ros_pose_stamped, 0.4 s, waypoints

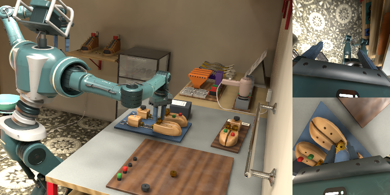R 412 -433 90, -1 0 -100, -99 12 1, 35. L 301 288 316, 0 0 -100, 0 -100 0, 110. Base. Camera -756 -1481 728, 68 66 -32, 72 -69 7
right_pose: {position: {x: 0.4119, y: -0.4330, z: 0.0904}, orientation: {x: 0.665, y: -0.747, z: -0.003, w: 0.004}}
right_gripper: {position: 0.0354}
left_pose: {position: {x: 0.3008, y: 0.2885, z: 0.3162}, orientation: {x: -1.000, y: 0.000, z: 0.000, w: 0.000}}
left_gripper: {position: 0.1100}
base: {forward: 0.0000, left: 0.0000, turn_left: 0.000}

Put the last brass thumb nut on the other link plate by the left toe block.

right_pose: {position: {x: 0.3792, y: -0.4767, z: 0.1234}, orientation: {x: 0.763, y: -0.647, z: -0.006, w: 0.003}}
